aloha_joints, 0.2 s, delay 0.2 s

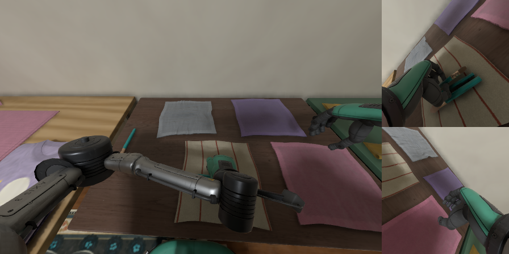R joints -32 73 61 130 84 -70 6, 446 -369 902, 0 -1 -100, 94 35 0, 35, tips 15 22 124, 21 72 125, 4 72 125, -12 73 122, -28 75 109. L joints 76 12 -88 125 26 -109 92, 369 -94 783, 1 6 -100, -99 11 0, 2, tips 18 -34 106, 19 -57 108, 7 -45 65, -10 -42 58, -22 -41 53. Torso joints 153. Base. Head 3 32. Camera 210 -19 1194, 68 6 -73, 5 -100 -3
[1.331, 0.212, -1.542, 2.180, 0.455, -1.910, 1.608, 0.02, 0.018, -0.034, 0.106, 0.019, -0.057, 0.108, 0.007, -0.045, 0.065, -0.010, -0.042, 0.058, -0.022, -0.041, 0.053, -0.566, 1.276, 1.061, 2.272, 1.466, -1.229, 0.099, 0.37, 0.015, 0.022, 0.124, 0.021, 0.072, 0.125, 0.004, 0.072, 0.125, -0.012, 0.073, 0.122, -0.028, 0.075, 0.109, 0.153, 0.000, 0.000, 0.000, 0.052, 0.557]

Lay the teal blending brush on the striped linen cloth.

[1.329, 0.210, -1.545, 2.177, 0.452, -1.909, 1.609, 0.07, 0.018, -0.030, 0.106, 0.019, -0.061, 0.108, 0.007, -0.045, 0.065, -0.010, -0.042, 0.058, -0.021, -0.041, 0.052, -0.566, 1.276, 1.061, 2.272, 1.467, -1.229, 0.098, 0.37, 0.015, 0.022, 0.124, 0.021, 0.073, 0.125, 0.004, 0.072, 0.125, -0.012, 0.073, 0.122, -0.027, 0.075, 0.109, 0.153, 0.000, 0.000, 0.000, 0.052, 0.557]
